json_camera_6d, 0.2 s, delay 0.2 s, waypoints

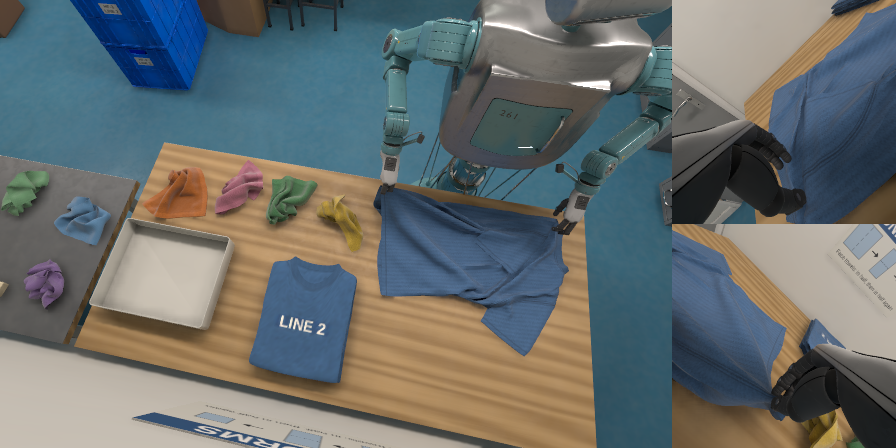R 174 -126 1214, 1 36 93, -20 91 -35, 0, tips 14 42 124, 22 54 125, 4 54 124. L 731 -10 1197, 1 36 93, 20 -91 35, 39, tips 15 -20 124, 21 -74 126, 4 -74 125. Base. Camera 1982, -1 -37 -93
{"right": {"position": [0.174, -0.126, 1.214], "rotation": [0.980, 0.181, -0.078, -0.197, 0.914, -0.355], "gripper": 0.000, "thumb": [0.014, 0.042, 0.124], "index": [0.022, 0.054, 0.125], "middle": [0.004, 0.054, 0.124]}, "left": {"position": [0.731, -0.010, 1.197], "rotation": [-0.981, -0.181, 0.076, 0.196, -0.915, 0.353], "gripper": 0.039, "thumb": [0.015, -0.020, 0.124], "index": [0.021, -0.074, 0.126], "middle": [0.004, -0.074, 0.125]}, "base": [0.000, 0.000, 0.000]}

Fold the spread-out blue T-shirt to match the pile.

{"right": {"position": [0.174, -0.127, 1.214], "rotation": [0.980, 0.183, -0.083, -0.201, 0.909, -0.365], "gripper": 0.000, "thumb": [0.016, 0.047, 0.121], "index": [0.021, 0.051, 0.123], "middle": [0.004, 0.053, 0.123]}, "left": {"position": [0.748, -0.028, 1.233], "rotation": [-0.981, -0.179, 0.077, 0.194, -0.913, 0.359], "gripper": 0.040, "thumb": [0.015, -0.020, 0.124], "index": [0.021, -0.074, 0.126], "middle": [0.004, -0.073, 0.125]}, "base": [0.000, 0.000, 0.001]}
